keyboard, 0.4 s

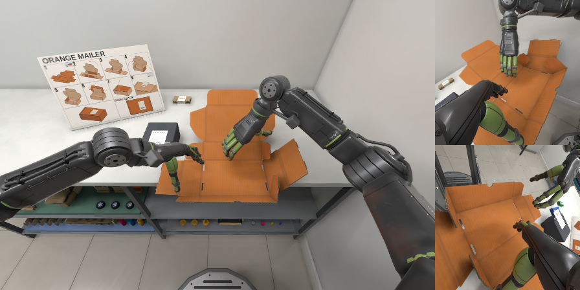R 116 461 420, 23 95 23, -85 31 -42, 96, tips 15 -36 106, 21 130 107, 4 131 108, -13 131 104, -30 124 84. L -84 439 294, 33 93 -15, -53 5 -85, 96, tips 15 10 124, 21 -101 126, 4 -104 125, -12 -104 122, -28 -102 103. Base. Head 0 47. Camera 1336, 0 73 68, 100 0 0

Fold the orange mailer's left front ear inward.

R> d4 f27 w1 L> a24 f5 s13 k3 q7 l4 x24 thumb 0 -13 1 index 0 13 0 middle 0 15 0 ring 0 15 0 little 0 5 2
